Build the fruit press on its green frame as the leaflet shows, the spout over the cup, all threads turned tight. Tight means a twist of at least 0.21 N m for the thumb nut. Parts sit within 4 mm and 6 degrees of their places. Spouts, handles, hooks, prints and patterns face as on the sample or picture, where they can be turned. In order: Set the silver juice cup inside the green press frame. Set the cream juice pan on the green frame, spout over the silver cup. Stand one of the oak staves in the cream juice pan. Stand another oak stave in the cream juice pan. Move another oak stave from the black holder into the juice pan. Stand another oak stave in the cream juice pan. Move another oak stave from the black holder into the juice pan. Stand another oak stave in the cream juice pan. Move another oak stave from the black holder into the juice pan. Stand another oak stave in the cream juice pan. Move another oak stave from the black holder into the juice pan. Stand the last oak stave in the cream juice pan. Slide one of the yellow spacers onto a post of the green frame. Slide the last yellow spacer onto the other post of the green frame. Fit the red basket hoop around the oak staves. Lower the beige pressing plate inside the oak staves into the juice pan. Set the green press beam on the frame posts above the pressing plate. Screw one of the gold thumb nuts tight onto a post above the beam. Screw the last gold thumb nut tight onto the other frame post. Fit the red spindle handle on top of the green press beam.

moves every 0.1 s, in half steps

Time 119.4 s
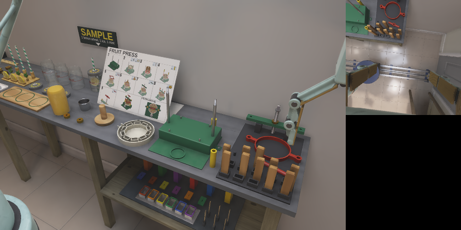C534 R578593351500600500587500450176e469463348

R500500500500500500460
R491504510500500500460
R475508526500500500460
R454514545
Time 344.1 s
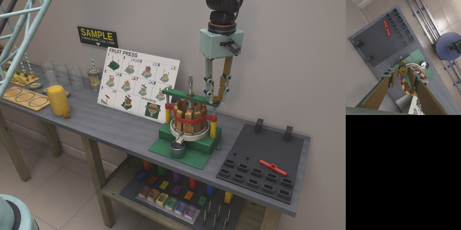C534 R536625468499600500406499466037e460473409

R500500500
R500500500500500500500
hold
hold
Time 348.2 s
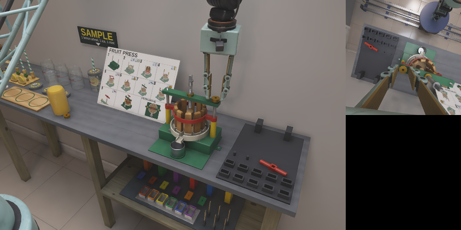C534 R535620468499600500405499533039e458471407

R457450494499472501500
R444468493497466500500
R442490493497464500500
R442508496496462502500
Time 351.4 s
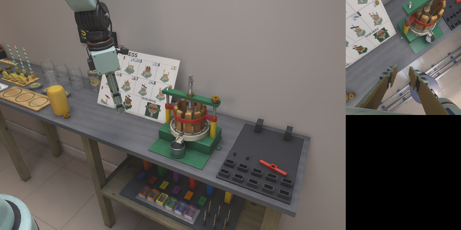C534 R441638477511599503534499406042e408455416

R451516518501464501500
R450518520501464501500
R452518521501464501500
R452516521501462501500
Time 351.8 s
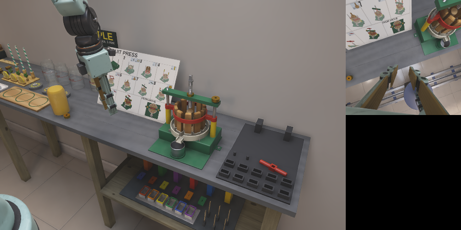C534 R431642481511599506558499419042e403456420

R453516522503462500500
R452516521503464500500
R452516524503464503500
R452516524503462503500
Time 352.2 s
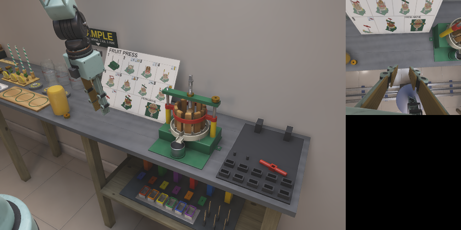C534 R420645486509599510579499438042e399457424

R453518525501462501500
R452518527501462501500
R453516528503464503500
R453516528503464503500
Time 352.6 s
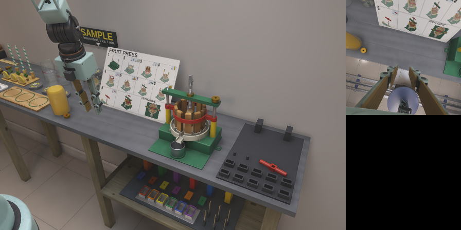C534 R409649493506599513594499466043e394461430

R453516528503462503500
R454516531503462503500
R455516529503464503500
R454516531503464503500
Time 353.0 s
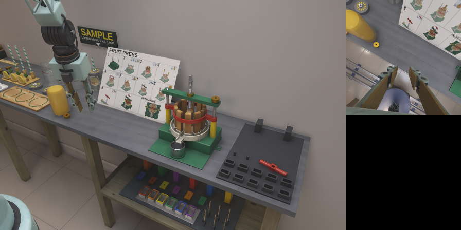C534 R400652498502599515600499491043e391463434

R455516532503462503500
R454514534504462501500
R455516535503462503500
R455516535503464503500
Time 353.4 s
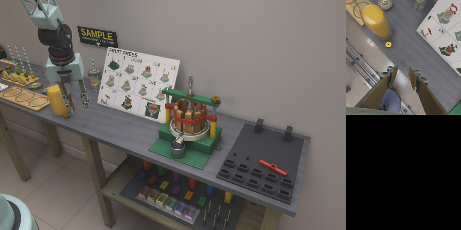C534 R390656506498599516598499520042e387467440

R457516536503464503500
R454514537503462503500
R455514538503462503500
R457514539503464503500
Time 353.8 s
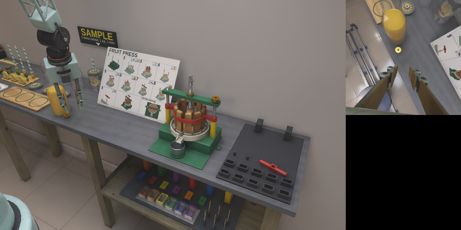C534 R381660513493598516589499546042e384471447

R457514539503464503500
R458516541502462504500
R459514543503462505500
R460516542503464505500
